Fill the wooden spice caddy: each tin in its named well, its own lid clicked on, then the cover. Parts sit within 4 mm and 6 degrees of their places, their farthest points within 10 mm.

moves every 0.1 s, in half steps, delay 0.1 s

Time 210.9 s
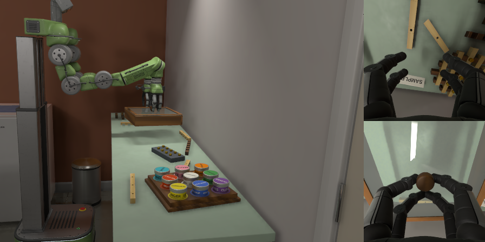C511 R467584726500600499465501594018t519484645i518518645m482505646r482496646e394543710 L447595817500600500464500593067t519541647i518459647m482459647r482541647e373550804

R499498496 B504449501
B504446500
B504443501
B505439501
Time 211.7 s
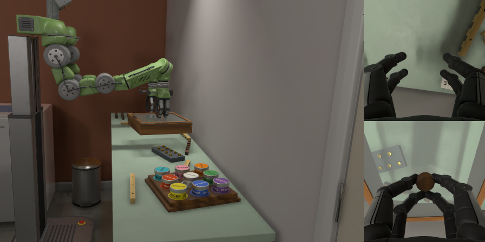C511 R479584678500600499464501593018t519484645i518518645m482505646r482496646e407543663 L459595770500600500464500593067t519541647i518459647m482459647r482541647e385550756

B506428502
B506428502
B506428501
B506427501
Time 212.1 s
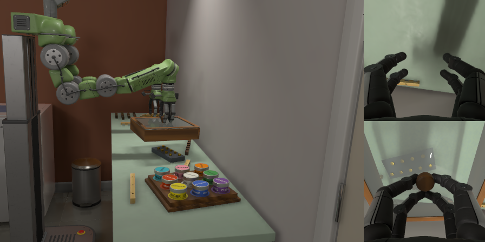C511 R487584650500600499464501593018t519484645i518518645m482505646r482496646e414543634 L466595742500600500463499593067t519541647i518459647m482459647r482541647e392550728

B506426501
B505427501
B505428501
B505429502
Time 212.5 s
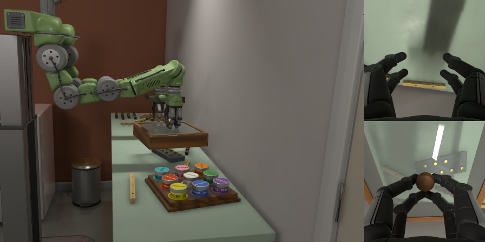C511 R495584621500600499463501593018t519484645i518518645m482505646r482496646e422543605 L474595713500600500463499593067t519541647i518459647m482459647r482541647e400550699

B506430502
B506432501
B505435501
B505438501
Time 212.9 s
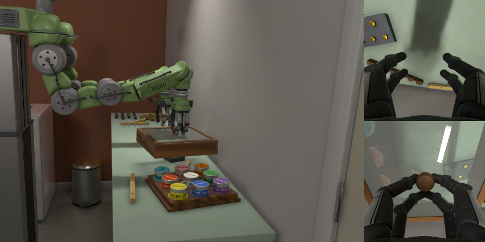C511 R503584594500600500463500593018t519484645i518518645m482505646r482496646e430543578 L481595685500600501463499593067t519541647i518459647m482459647r482541647e407550671

B504441501
B504443501
B504446501
B504450501
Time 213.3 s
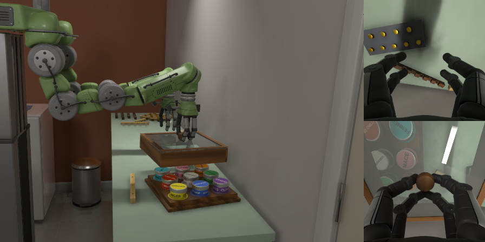C511 R509584572500600499463501593018t519484645i518518645m482505646r482496646e436543555 L487595663500600500462499593067t519541647i518459647m482459647r482541647e413550648

B504455501
B504458501
B503462500
B502467500
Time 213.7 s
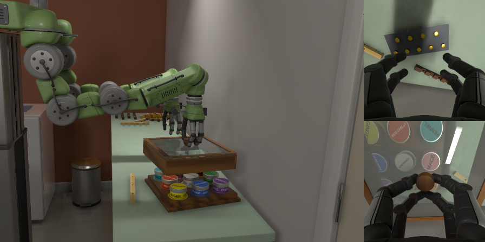C511 R514584555500600500462500593018t519484645i518518645m482505646r482496646e441543538 L492595646499600501462499593067t519541647i518459647m482459647r482541647e418550631

B502472500
B502477501
B501482501
B501487500
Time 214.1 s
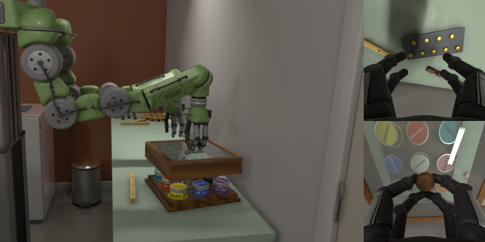C511 R516584545500600500462500593018t519484645i518518645m482505646r482496646e444543528 L494595636500600501462499592067t519541647i518459647m482459647r482541647e420550622

B501492500
hold
hold
hold
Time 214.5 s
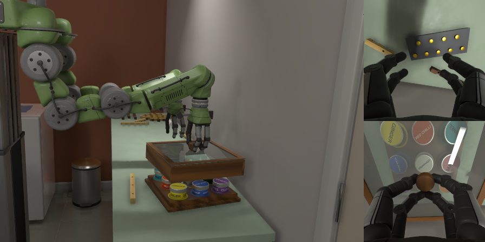C511 R517584543500600500462500593018t519484645i518518645m482505646r482496646e445543526 L495595635500600500462499592067t519541647i518459647m482459647r482541647e421550620

hold
hold
hold
R496536492503500499500i501463479
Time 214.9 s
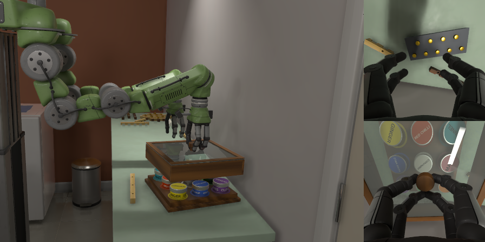C511 R517584544500600499462501593018t519484645i518518645m482505646r482496646e444543526 L495595635500600500462500592067t519541647i518459647m482459647r482541647e421550620

R495570490
R492576491503500499500
R494552494503500499500
R495526496
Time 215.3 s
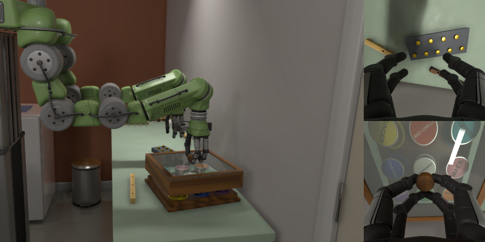C511 R517597542501600501462499593018t519484645i518518645m482505646r482496646e442553525 L495595635500600500462499592067t519541647i518459647m482459647r482541647e421550620

hold
hold
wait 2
R497504501500502500500
R497512501
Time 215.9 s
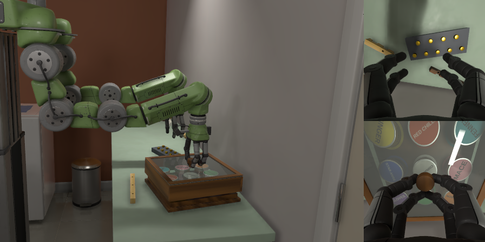C511 R517599542501600501462499593018t519484645i518518645m482505646r482496646e442555525 L495595635500600500462500592067t519541647i518459647m482459647r482541647e421550620

R497516501
R497516501
R497516501
R498516499
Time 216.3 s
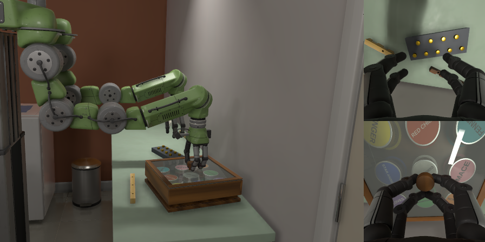C511 R517603542501600501463499593018t519484645i518518645m482505646r482496646e442557525 L495595635500600500462500592067t519541647i518459647m482459647r482541647e421550620

R498514499
R498510499
R496504499
R496504499
